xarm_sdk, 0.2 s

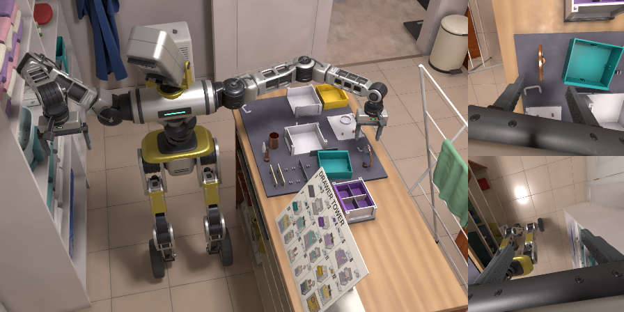R 322 -336 457, 0 0 -100, 0 -100 0, 110. L 182 726 159, 8 -2 -100, -25 -97 0, 68. Base. Camera 1463 -46 1547, -67 13 -73, 19 98 -1
right.set_servo_cartesian([322.3, -335.9, 457.5, -180.0, 0.0, 0.1])
right.set_gripper_position(850)
left.set_servo_cartesian([182.4, 726.2, 159.0, -180.0, -4.9, -14.4])
left.set_gripper_position(528)
base.move(0.0, 0.0, 0.0)

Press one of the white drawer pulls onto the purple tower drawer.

right.set_servo_cartesian([322.1, -335.8, 457.4, -180.0, 0.0, 0.1])
left.set_servo_cartesian([139.5, 754.0, 152.3, -180.1, -5.4, 1.2])
left.set_gripper_position(532)
